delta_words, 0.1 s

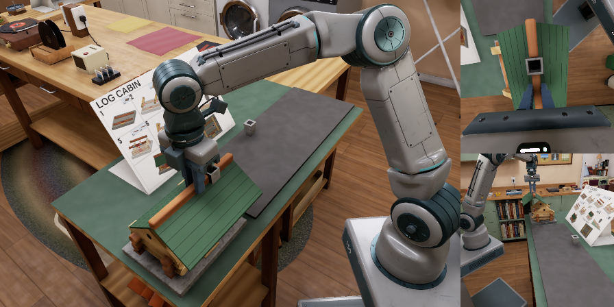R -99 489 493, 0 100 0, 79 0 -61, 15. Camera 721, -4 64 77, 100 6 0

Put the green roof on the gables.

R left 8 down 5 away 7 tipaway 0 close 15
